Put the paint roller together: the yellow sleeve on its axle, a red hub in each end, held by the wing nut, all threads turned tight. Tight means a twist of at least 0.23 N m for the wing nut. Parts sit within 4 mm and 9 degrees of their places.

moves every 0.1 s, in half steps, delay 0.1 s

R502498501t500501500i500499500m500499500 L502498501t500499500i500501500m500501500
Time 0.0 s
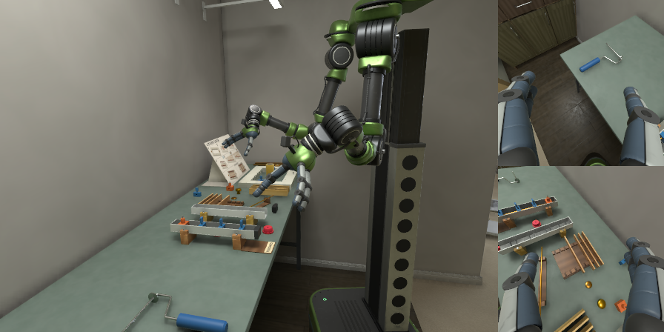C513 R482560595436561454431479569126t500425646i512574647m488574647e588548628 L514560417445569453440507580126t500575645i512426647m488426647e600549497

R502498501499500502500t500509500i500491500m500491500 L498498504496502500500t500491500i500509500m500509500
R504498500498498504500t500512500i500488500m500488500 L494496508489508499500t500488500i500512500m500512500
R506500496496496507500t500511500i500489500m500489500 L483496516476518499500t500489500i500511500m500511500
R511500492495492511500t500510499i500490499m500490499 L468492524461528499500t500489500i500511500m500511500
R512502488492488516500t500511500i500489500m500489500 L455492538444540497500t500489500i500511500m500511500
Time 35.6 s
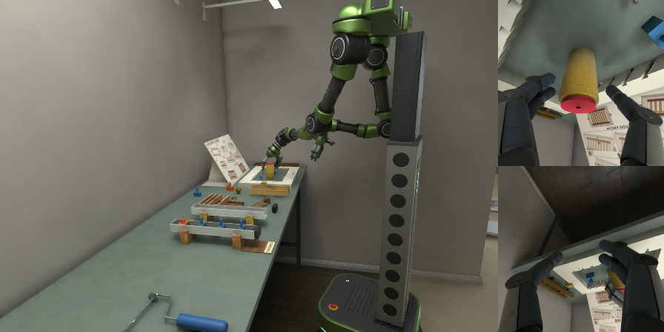C513 R602594692477596516443500418053t500464645i512535647m488534647e688549646 L530609701481591537412500453076t500547645i512454647m488454646e586535611

L499498497
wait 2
Lt500495500i500505500m500505500
hold
Lt500495500i500505500m500505500
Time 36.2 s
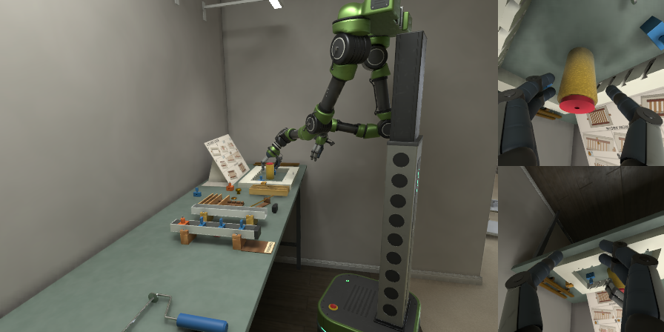C513 R601594692477596516443500418053t500464645i512535647m488534647e688549646 L530609701481591537412500453075t500546645i512454647m488454646e586535611

Lt500495500i500505500m500505500
Lt500495500i500505500m500505500
Lt500495500i500505500m500505500
Lt500495500i500505500m500505500
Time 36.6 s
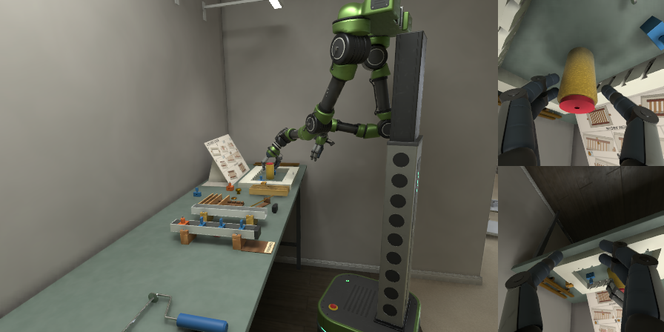C513 R601594692477596516443500418053t500464645i512535647m488534647e688549646 L530609701481591537412500453058t500538646i512462647m488463646e586535611

Lt500495500i500505500m500505500
Lt500495500i500505500m500505500
Lt500495500i500505500m500505500
Lt500495500i500505500m500505500
Lt500495500i500505500m500505500
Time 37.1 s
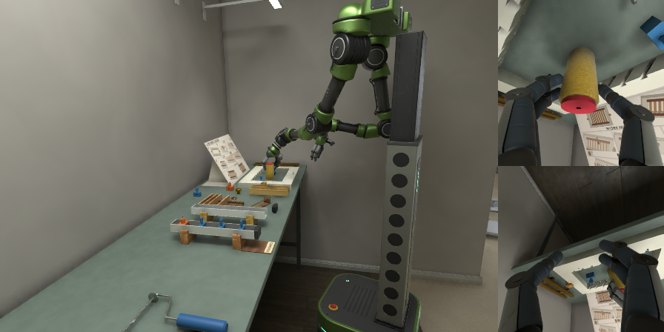C513 R601594692477596516443500418053t500464645i512535647m488534647e688549646 L530609701481591537412500453048t500532646i512467647m488468647e586535611

Lt500494498i500505499m500504499
Lt500480494i500515497m500515497
Lt500468487i500524493m500524493
Lt500466485i500528491m500528491
R500498500 L501492498t500467486i500529491m500529491
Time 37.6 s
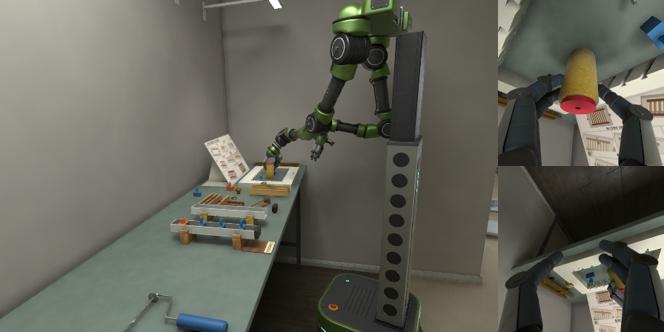C513 R601594692477596516443500418053t500464645i512535647m488534647e688549646 L530609701481591537412500453043t500529644i512469647m488469647e586535611

R497498501 L502482496i500529490m500529490
R494496504 L501460494
R489494508 L498434490
R485490513 L494410477
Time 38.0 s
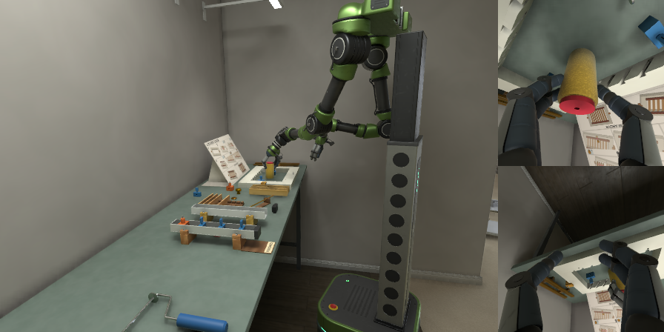C513 R601594692477596515443500418053t500464645i512535647m488534647e686549647 L530606701481591537412500453042t500528644i512469646m488469646e586536609

R480488519 L489394459
R472486524 L483386440
R464484532 L477384424500498500500
R460482536 L473396409500492500500
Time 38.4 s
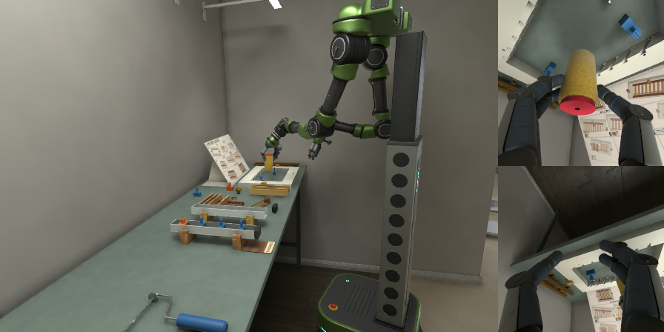C513 R598592695477596515443500418053t500464645i512535647m488534647e683550647 L528591696480591537412500453042t500528644i512470646m488469646e587540603

R456480541 L468416393500486500500
R454478544 L463442380500476500500
R453478546 L460468369500468500500
R451476545 L458486363499462502500
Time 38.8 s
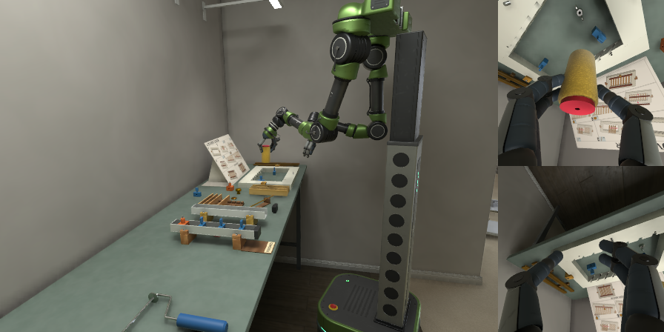C513 R591590702477596515443500418053t500464645i512535647m488534647e674551649 L523577680478591536415501447042t500528644i512470646m488469646e588544593

R451476545 L457498361499458502500
R451476545 L457502361500456500500
R451476545 L457504361500456500500
R451478545 L456502363498456499500
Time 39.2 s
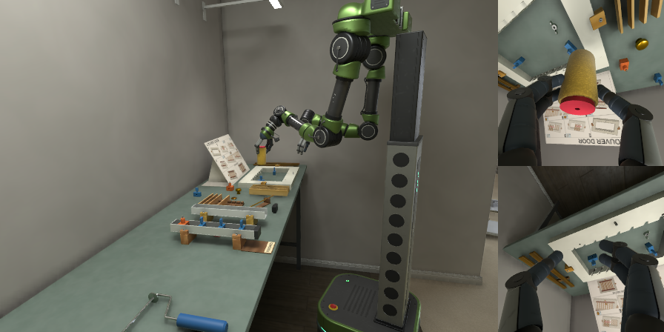C513 R583586709477596515443500418053t500464645i512535647m488534647e663552653 L515575658471590531428501430042t500528644i512470646m488469646e590548583

R451476545 L456502363497454501500
R453478546 L458502363498454499500
R453476546 L458502363499452502500
R453476546 L456502363499452502500
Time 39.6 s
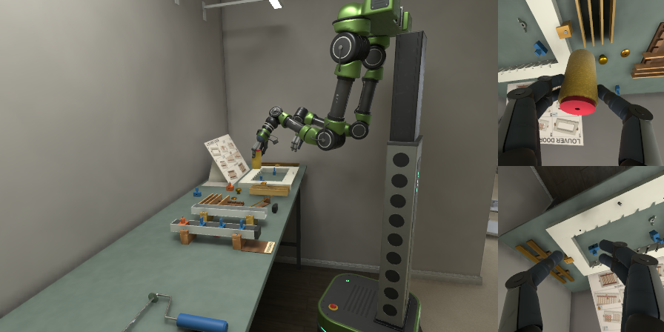C513 R573582718477596515443500418053t500464645i512535647m488534647e651550659 L507576633464591521451501413042t500528644i512470646m488469646e592550574

R451476545 L456502363499450502500
R451476545 L456502363500450500500
R451476545 L458502363500450500500
R453478546 L458502363500450500500
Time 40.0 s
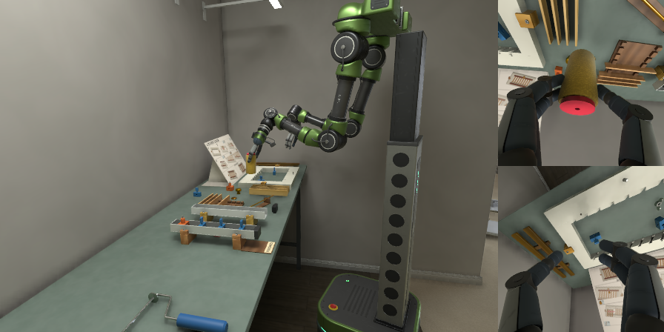C513 R566579724477596515443500418053t500464645i512535647m488534647e644548664 L500576613459591512473501404042t500528644i512470646m488469646e592550571

R456478543 L458502363498452499500
R461480539500500500500 L456502363497452501500
R465482534 L456502363497452501500
R471486528 L456502363499450502500
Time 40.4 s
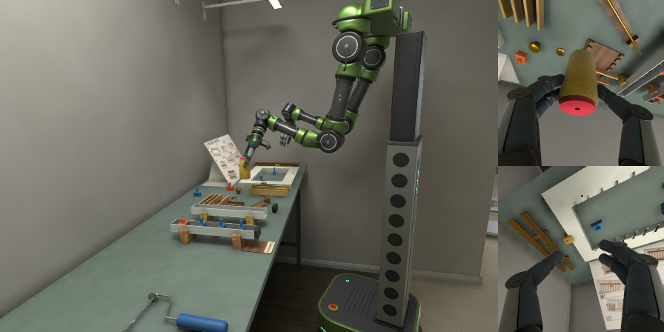C513 R559576732477596515443500418053t500464645i512535647m488534647e635544669 L492577591458591501500501400042t500528644i512470646m488469646e589550569

R475488523 L456502363500450500500
R482490518 L456502363500452500500
R489492513 L456500363500454500500
R495494506 L456500363498454499500
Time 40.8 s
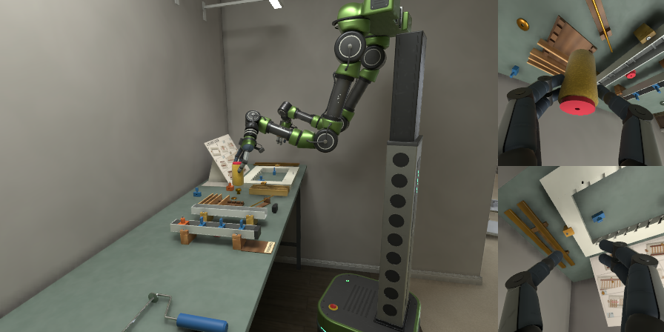C513 R554574736478596515443500418053t500464645i512535647m488534647e630542672 L485578568459591489527501404042t500528644i512470646m488469646e583549567

L456500363498454499500
L456500363497454501500
L456502363499456502500t500469488m500530490
L456504363499458502500
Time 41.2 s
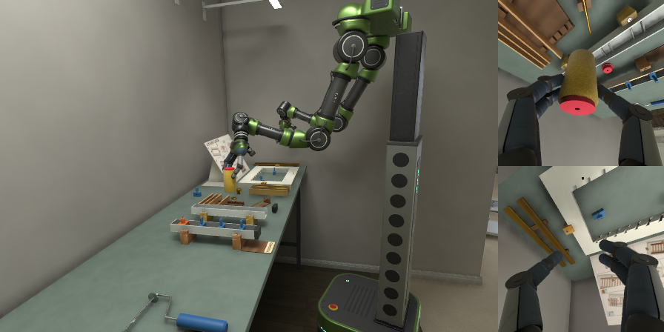C513 R553573737477596515443500418053t500464645i512535647m488534647e629541673 L476578543464591478554500416042t500528644i512470646m488469646e570545563

L458506363499460502500
L462522377500464500500
L470544398500472500500
L479566425500480500500
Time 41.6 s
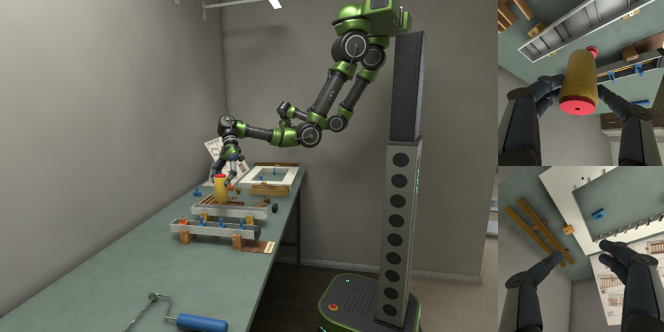C513 R553573737477596515443500418053t500464645i512535647m488534647e629541673 L470580524469591471569501428042t500528644i512470646m488469646e561541558

L486582451
L494578471
L499564484
L501540494
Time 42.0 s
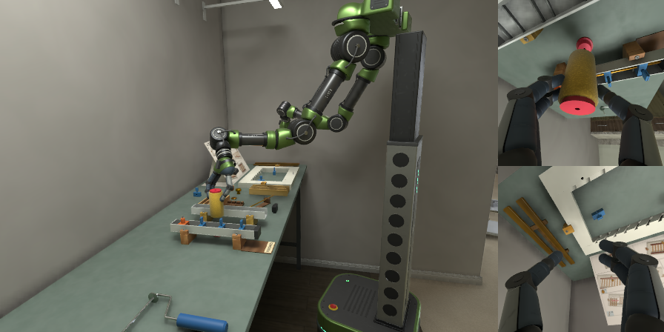C513 R553573737477596515443500418053t500464645i512535647m488534647e629541673 L466594513472591469575500434042t500528644i512470646m488469646e554537554

L504520497
R502498501
hold
hold
